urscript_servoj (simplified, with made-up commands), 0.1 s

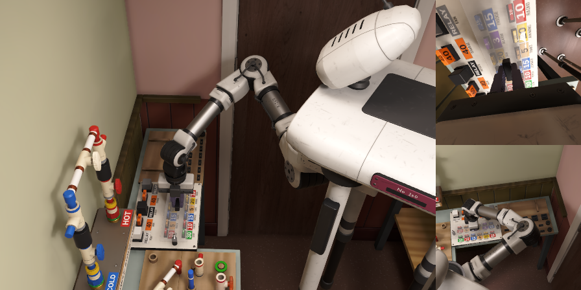R joints 39 108 -108 125 -85 65 140, 608 130 57, 0 0 -100, -84 -54 0, 14. Torso joints 618. Base. Camera -33 845 1156, 42 -62 -66, -82 -57 1
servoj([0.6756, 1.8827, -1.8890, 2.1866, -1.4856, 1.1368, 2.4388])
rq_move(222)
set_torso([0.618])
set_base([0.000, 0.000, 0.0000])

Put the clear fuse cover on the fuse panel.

servoj([0.6776, 1.8781, -1.8896, 2.1818, -1.4794, 1.1360, 2.4298])
rq_move(199)
set_base([0.000, 0.000, 0.0003])
